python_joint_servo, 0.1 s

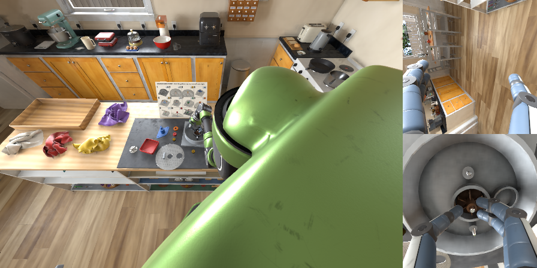R joints 45 16 76 35 -85 101, 465 -537 67, -7 -4 -100, -84 -54 8, 22, tips 0 -20 145, 12 19 147, -12 19 146. L joints 30 -18 140 0 -107 0, 408 407 267, 71 41 -57, -49 -28 -82, 126, tips 0 75 145, 12 -74 147, -12 -74 147. Torso joints 768. Base. Head -54 56. Camera 75 -59 922, 33 -45 -83, -81 -59 0
right.servo_j([0.792, 0.281, 1.329, 0.607, -1.486, 1.763])
right.gripper.move(0.022)
right.move_thumb(0.000, -0.020, 0.145)
right.move_index(0.012, 0.019, 0.147)
right.move_middle(-0.012, 0.019, 0.146)
left.servo_j([0.520, -0.306, 2.440, -0.001, -1.866, 0.003])
left.gripper.move(0.126)
left.move_thumb(0.000, 0.075, 0.145)
left.move_index(0.012, -0.074, 0.147)
left.move_middle(-0.012, -0.074, 0.147)
torso.move(0.768)
base.move(0.000, 0.000, 0.000)
head.move(-0.938, 0.974)

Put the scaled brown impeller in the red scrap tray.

right.servo_j([0.794, 0.282, 1.305, 0.608, -1.467, 1.745])
right.move_thumb(0.000, -0.019, 0.145)
